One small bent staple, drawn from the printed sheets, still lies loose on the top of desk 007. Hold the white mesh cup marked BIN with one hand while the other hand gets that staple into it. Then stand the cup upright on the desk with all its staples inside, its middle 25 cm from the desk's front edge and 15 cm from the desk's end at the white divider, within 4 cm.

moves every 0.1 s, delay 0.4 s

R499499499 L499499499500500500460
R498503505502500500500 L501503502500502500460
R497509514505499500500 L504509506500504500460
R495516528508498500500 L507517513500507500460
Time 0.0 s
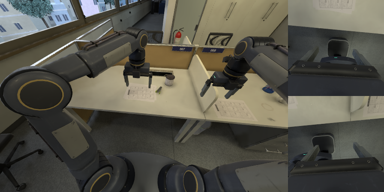C549 R588592331500600500600500491110e584538253 L492591347500600500600500491110e445537284

R492522540512497500500 L510523519500511500460
R490526546514497500500 L512527522500513500460
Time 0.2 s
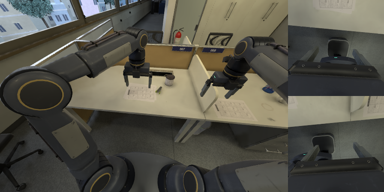C549 R588593331500600500600500491110e584538253 L492591347500600500600500490109e445537284

R491527547515497500500 L512528522501513500463
R490527549516497500500 L512529522501513500500
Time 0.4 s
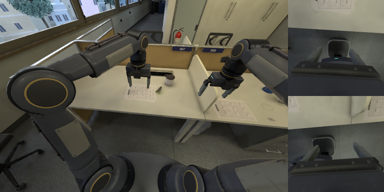C549 R587595336500600505600501492110e584538254 L493593349500600500599500486080e446538286

R490527549516497501500 L513528522500513499500
R490526548515497501500 L512528522500513499500
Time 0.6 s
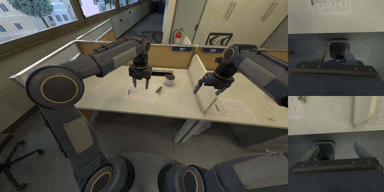C549 R585601345499599514600502494110e585539258 L496599354500600499597500477051e449539289

R491526547515497500500 L512528522501513500500
R490526548516496500500 L512528522501513500500
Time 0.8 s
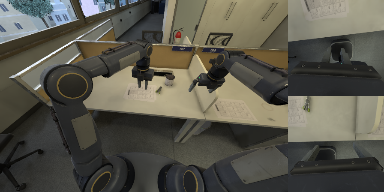C549 R583607356499597525600502497110e585540262 L498606359499600500595501468023e452541294

R490526548516496500500 L513528522500513500500
R490525548516497500500 L512528522500513500500
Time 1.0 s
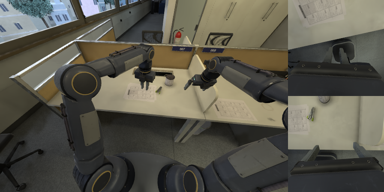C549 R581613366497594535600504499110e586541267 L501612364500600499591500459021e455544300

R490525549516497500500 L512529523500514500500
R490525548515497500500 L512528522501514499500
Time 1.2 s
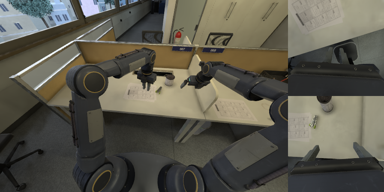C549 R579619377496589545600503502110e586544274 L504618369500600500586500450021e457548305

R491525547515497500500 L512527522501513499500
R490525547516497500500 L512528522501513500500
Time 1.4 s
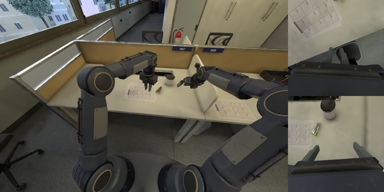C549 R576626390494582557600503506110e587549284 L507626375500600499579500439021e462555312

R491525547516497500500 L513529522500513500500
R491523545515497500500 L512526521500512500500
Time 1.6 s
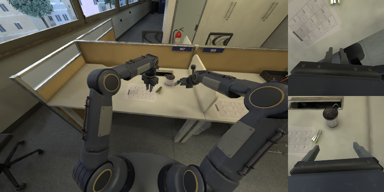C549 R574631398492577563600503508110e587551288 L510631379500600499574500433021e464558315

R492521541513497501500 L510524519500511500500
R493515531511498500500 L508518514501509500500
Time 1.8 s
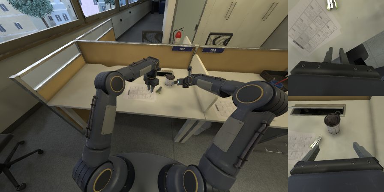C549 R572636408491570571599502511110e586557295 L512637384500600500567500426021e467563319

R496510520508499500500 L505512509501506500500
R496504511 L503506504
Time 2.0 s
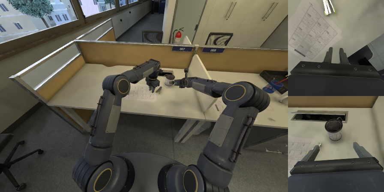C549 R569643421488560579599501514110e586568307 L516645390500600499558500418021e473574326

L501502501500501499500
R499499500
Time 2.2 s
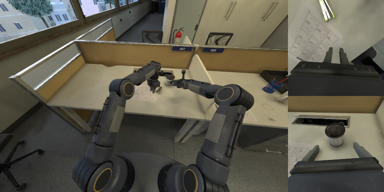C549 R568647426486555583599501516110e586573310 L517649393500600499553500415021e474578327

hold
hold
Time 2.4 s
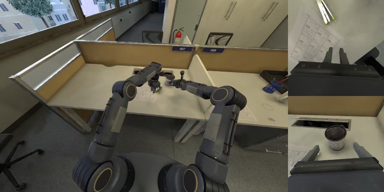C549 R567649431486550585599500516110e586579313 L518651395499600500550500413021e477583329

hold
hold
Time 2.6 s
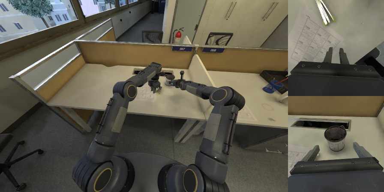C549 R567649431486550585599500516110e586579314 L518651395500600500549500413021e477583329

R499498498 L499498498
hold
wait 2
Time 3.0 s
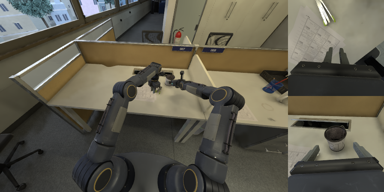C549 R567649431486550585599500516110e586579314 L518651395500600500549500413021e477583329

R497504510
R496511521
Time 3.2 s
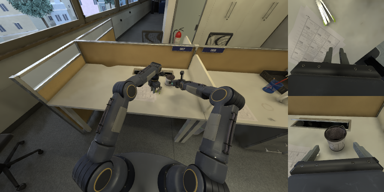C549 R567649431486550585599500516110e586579314 L518651395500600500549500413021e477583329

R495516528
R495517531501500500500
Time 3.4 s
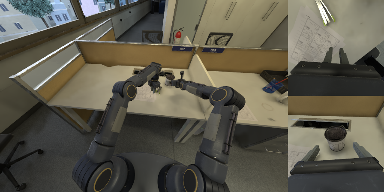C549 R567649431486550585599500516110e586579314 L518651395500600500549500413021e477583329

R495516530
R497515527
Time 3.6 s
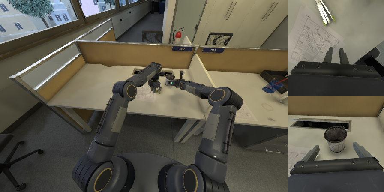C549 R566650434486550585599500516110e586581315 L518651395500600500549500413021e477583329

R497510520
R498507511
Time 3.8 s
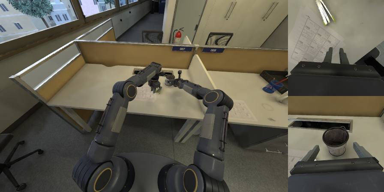C549 R565654441486550585599500517110e585589319 L518651395500600500549500413021e477583329

R499502504
hold
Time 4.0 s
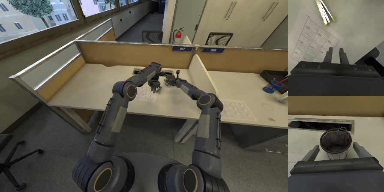C549 R564658447485550585599500517110e583599323 L518651395500600500549500413021e477583329

hold
R499498499500500500471
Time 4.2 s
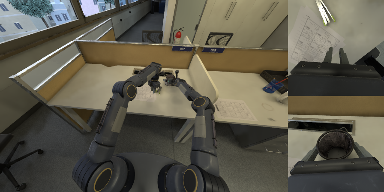C549 R563660451485550585599500517110e580608325 L518651395500600500549500413021e477583329

hold
hold
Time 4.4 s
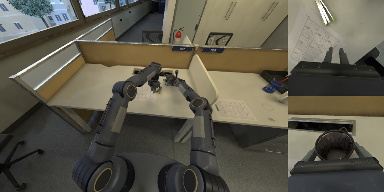C549 R564661452485550585599500517110e578611326 L518651395500600500549500413021e477583329

hold
hold
hold
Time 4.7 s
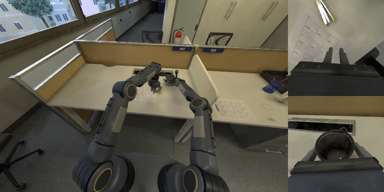C549 R564661452485550585599500517110e578611326 L518651395500600500549500413021e477583329

hold
hold
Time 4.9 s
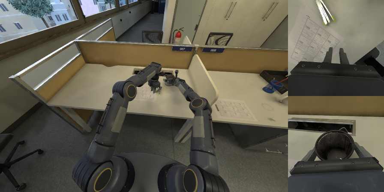C549 R564661452485550585599500517110e578611326 L518651395500600500549500413021e477583329

R499497498500500500496
R499489496
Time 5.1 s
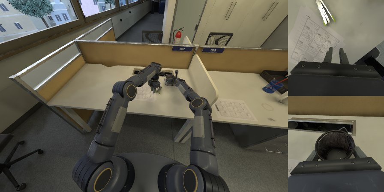C549 R564661452485550585599500517085e578611326 L518651395500600500549500413021e477583329

R500479494
R500471490
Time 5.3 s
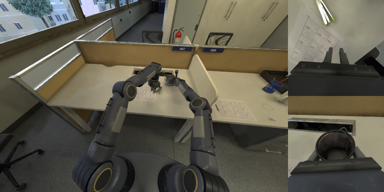C549 R564661452485550585599500517085e578611326 L518651395500600500549500413021e477583329

R500471486
R501480489
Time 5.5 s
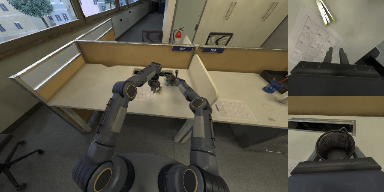C549 R563660452485550585599501517085e578611326 L518651395500600500549500413021e477583329

R500492495
hold
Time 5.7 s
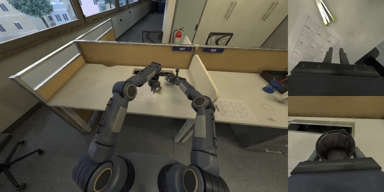C549 R564655451485550585599500517085e579607325 L518651395500600500549500413021e477583329

R499499499
R499499497
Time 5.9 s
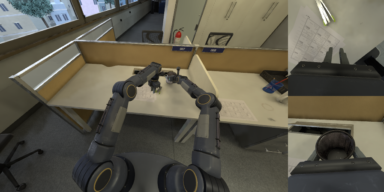C549 R564649448486550585599500516085e581599323 L518651395500600500549500413021e477583329

R497498488
R494498478
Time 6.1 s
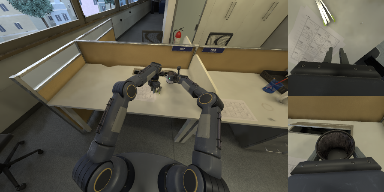C549 R564648448485550585599500517085e582597322 L518651395500600500549500413021e477583329

R490498464500499499500
R489499453
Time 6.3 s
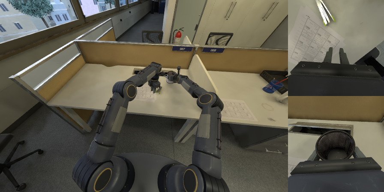C549 R564649448485550585599500517085e582597322 L518651395500600500549500413021e477583329

R490499447500497500500
R489499446500494500500
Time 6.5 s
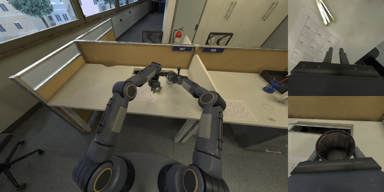C549 R564648444486550585599500516085e583594321 L518651395500600500549500413021e477583329

R488500447500492500500 L499500499
R487499448500491500500e514479476
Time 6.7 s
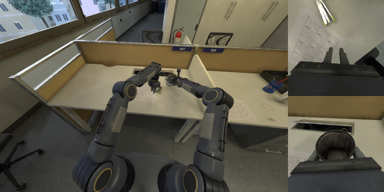C549 R562648436485550585599500517085e583585318 L518651395500600500549500413021e477583329

R486499447500491500500e512480476 L499499499
R486499447499492500500e513483476
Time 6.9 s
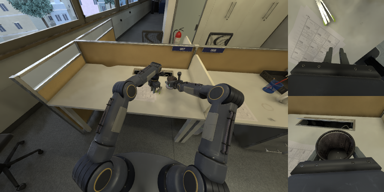C549 R560648425483550585598500520085e582575313 L519651395500600500549500413021e477583329

R486499449500492500500e513486477
R487499448500492500500 L500500499
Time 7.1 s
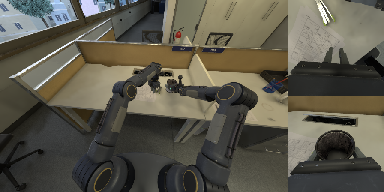C549 R558648413478550584597500525085e584569308 L518651395500600500549500413021e477583329

R486499447500491500500 L503500497500502500500
R486499447500491500500 L508501495500505500500
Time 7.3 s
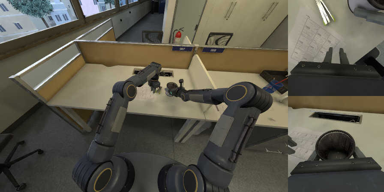C549 R556648402473550582595500531085e587563302 L518651395500600500549500413021e477583329

R487500447500491500500 L514503493500508500500
R487500447500492499500 L518504492500510500500
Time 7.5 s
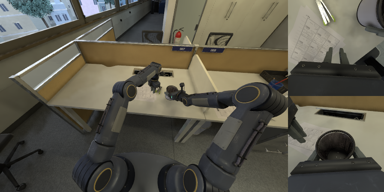C549 R553648391469550581593500536085e589560297 L518651395500600500549500413021e477583329

R487499448500492499500 L520505491500511500500
R486500448500491500500 L520504491500511500500
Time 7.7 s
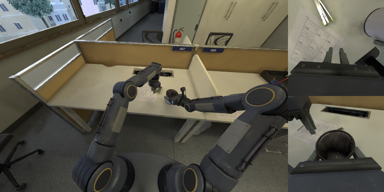C549 R551648379464550579591500542085e591557292 L520651395500600499547499412021e477583329

R487505448500491500500 L520505491500512500500
R488513451500492500500 L521504491500512500500
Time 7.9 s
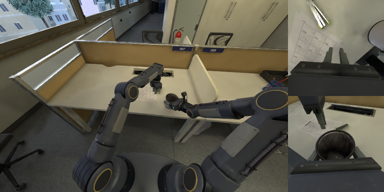C549 R549648368459550576588500547085e593554286 L523652393500600499541499409021e479584329

R490527463500492500500 L521505491500511500500
R492540475500493500500 L520505491500511499500
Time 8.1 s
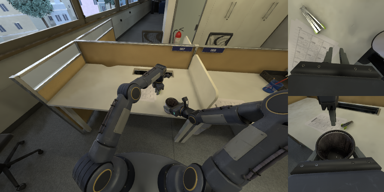C549 R546648357455550574586500552085e594551281 L528653392500600499534499406021e482585328

R496548487500495500500 L519506491500511499500
R498551495 L519506491500511500500
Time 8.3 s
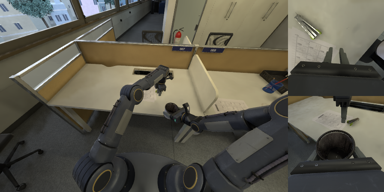C549 R544650346451550571582500557085e595550278 L532654390500600499525499403021e485587328

R499552498 L519509491500512500500
R500549500 L516513493500511500500
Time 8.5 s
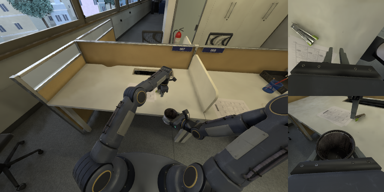C549 R542657339447550568579500562085e598553280 L537655388500600499517499401021e489590327

R500544504 L512516494500509500500
R500535510 L508518494500507500500
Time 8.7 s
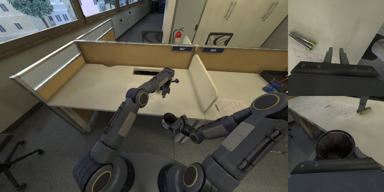C549 R542668336444550566577500564085e602563289 L541657387500600499508499400021e491592327

R501520516 L504516496500504499500
R502508519e494505507 L501514498
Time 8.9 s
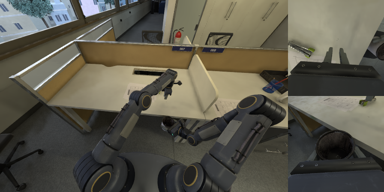C549 R542679336444550566577500564085e605575299 L546659385500600499499499400021e495595325

R501501515 L499510499
R501499510 L499507499
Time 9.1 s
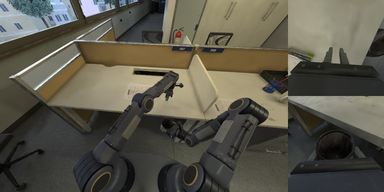C549 R542689338444550566577500564085e606586304 L548663384499600499493499400021e498600325

R500498505
hold
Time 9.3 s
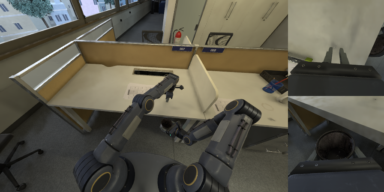C549 R542692342445550566577500564085e606591307 L549667384500600499490499400021e498601325

hold
hold
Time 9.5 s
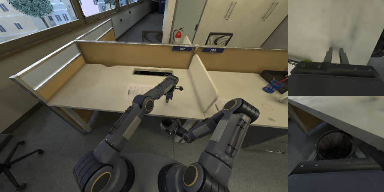C549 R542693345445550566577500564085e605591308 L549669384500600499491499400021e499603325

hold
hold
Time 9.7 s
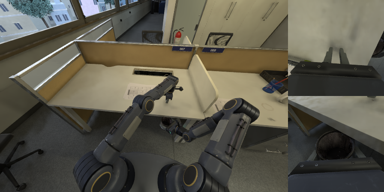C549 R543693346445550566577500564085e604591308 L550670384500600499491499400021e499603325

L498499498
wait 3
L499500499
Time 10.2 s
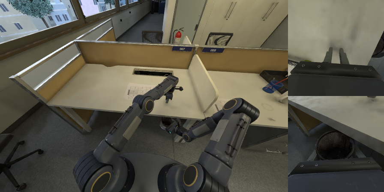C549 R543693346445550566577500564085e604591308 L550670384500600499491499400021e499603325

L499503499
L499504499500501500500
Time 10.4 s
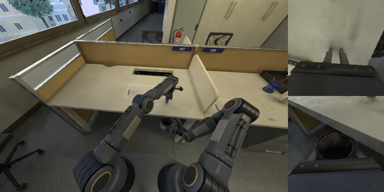C549 R543693346445550566577500564085e604591308 L549670384500600499491499400021e498602325

L499504499
L499504499
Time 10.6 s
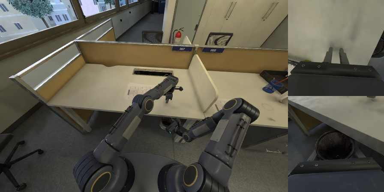C549 R543693346445550566577500564085e604591308 L549670384500600499491499400021e498602325

L499504499
L498504499
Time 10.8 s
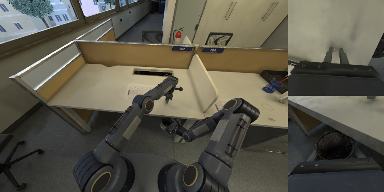C549 R543693346445550566577500564085e604591308 L549671384500600499491499400021e498603325

L499499499
hold
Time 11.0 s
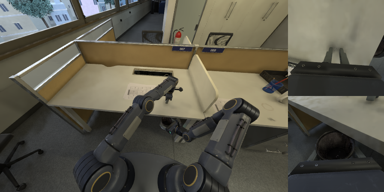C549 R543693346445550566577500564085e604591308 L550672384500600499490499401021e499604325

L499499498
hold
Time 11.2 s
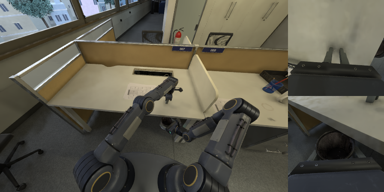C549 R543693346445550566577500564085e604591308 L550672384500600499490499401021e499605325

hold
hold
